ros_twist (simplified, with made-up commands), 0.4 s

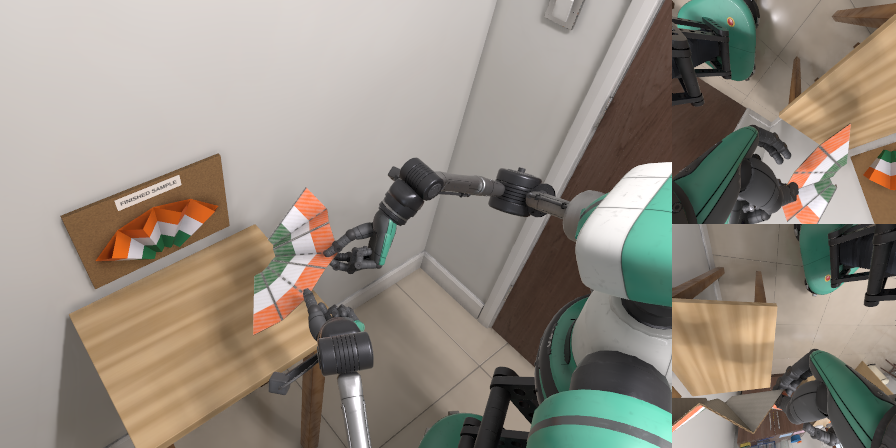R 531 -17 247, 75 60 -26, -44 16 -88, 0, tips 15 40 123, 23 51 125, 6 50 125, -10 42 56, -22 42 51. L 510 96 249, 73 -66 -18, 36 15 92, 33, tips 15 -22 124, 24 -71 125, 6 -71 125, -10 -40 66, -21 -39 59. Base. Camera 292 558 1002, 26 -63 -73, -90 -44 6

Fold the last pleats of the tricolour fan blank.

right_twist: {linear: {x: 0.041, y: -0.076, z: -0.002}, angular: {x: 0.31, y: -0.10, z: 0.57}}
right_gripper: {position: 0.000}
right_thumb: {thumb_x: -0.002, thumb_y: 0.000, thumb_z: 0.002}
right_index: {index_x: 0.000, index_y: 0.000, index_z: 0.000}
right_middle: {middle_x: 0.000, middle_y: 0.000, middle_z: 0.000}
right_ring: {ring_x: 0.000, ring_y: 0.000, ring_z: 0.000}
right_little: {little_x: 0.000, little_y: 0.000, little_z: 0.000}
left_twist: {linear: {x: 0.025, y: 0.124, z: -0.011}, angular: {x: -0.22, y: -0.15, z: -0.48}}
left_gripper: {position: 0.034}
left_thumb: {thumb_x: 0.000, thumb_y: 0.000, thumb_z: 0.000}
left_index: {index_x: 0.000, index_y: 0.000, index_z: 0.000}
left_middle: {middle_x: 0.000, middle_y: 0.000, middle_z: 0.000}
left_ring: {ring_x: 0.000, ring_y: 0.000, ring_z: 0.000}
left_little: {little_x: 0.000, little_y: 0.000, little_z: 0.000}
cmd_vel: {linear: {x: 0.000, y: 0.000}, angular: {z: 0.000}}
